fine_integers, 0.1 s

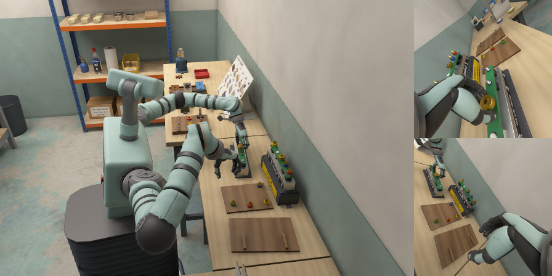R 348 -272 335, 0 0 -100, 98 17 0, 42, tips 13 12 105, 18 66 105, 3 67 105. L 579 178 97, 0 1 -100, -24 97 1, 35, tips 13 -16 104, 18 -64 106, 3 -62 105. Base. Camera 76 -1029 1002, 22 80 -55, 96 -27 -1
34820,-27160,33502,-20160,-24055,-10,4188,1298,1190,10470,1830,6620,10549,345,6655,10534,57934,17774,9706,3731,-31163,-108,3494,1264,-1566,10446,1774,-6409,10582,339,-6231,10505,0,0,0

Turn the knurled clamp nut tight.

34822,-27181,33494,-20167,-24063,9,4238,1315,1112,10464,1827,6628,10551,339,6696,10539,57898,17757,9754,9881,-29829,-2,3737,1274,-1393,10445,1764,-6485,10481,342,-6359,10505,-3,5,0
